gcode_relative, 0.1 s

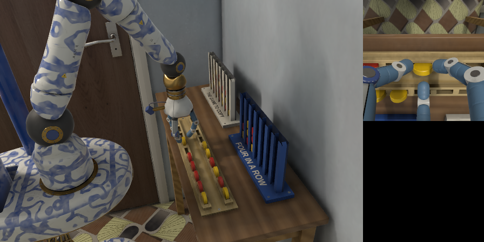R 405 128 810, 1 0 -100, 50 87 1, 31, tips 0 -24 146, 20 11 146, -21 12 147. Base. Camera 287 -728 1425, 12 83 -54, 98 -20 -9

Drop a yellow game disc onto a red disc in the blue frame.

G91 G1 X-0.2 Y0.2 Z-0.8 A0.0 B0.0 C0.0 S31.6
